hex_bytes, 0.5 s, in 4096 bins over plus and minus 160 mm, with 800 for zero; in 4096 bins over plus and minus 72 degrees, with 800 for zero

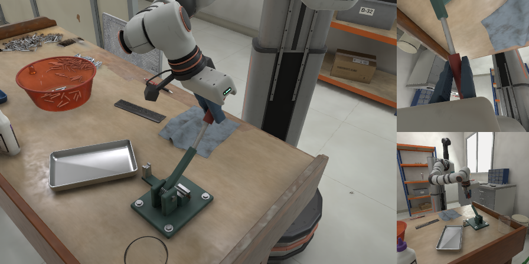R 44 394 568, 42 91 7, -56 19 81, 21. Camera 578, 3 62 78, 100 -4 0

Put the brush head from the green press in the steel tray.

7FE8107F67FC7F38038EB
